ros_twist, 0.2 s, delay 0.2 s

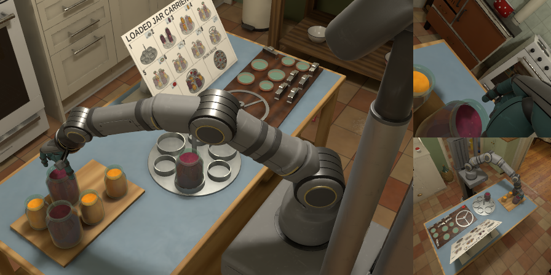R 634 232 923, 0 0 -100, 100 10 0, 50, tips 13 -3 105, 13 82 105, 5 37 62. Base. Camera -144 688 1816, 42 -59 -69, -81 -58 0

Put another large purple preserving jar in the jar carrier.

twist: {linear: {x: -0.004, y: 0.001, z: 0.000}, angular: {x: 0.00, y: 0.00, z: 0.00}}
gripper: {position: 0.050}
thumb: {thumb_x: 0.000, thumb_y: 0.000, thumb_z: 0.000}
index: {index_x: 0.000, index_y: 0.000, index_z: 0.000}
middle: {middle_x: 0.000, middle_y: 0.000, middle_z: 0.000}
cmd_vel: {linear: {x: 0.000, y: 0.000}, angular: {z: 0.00}}
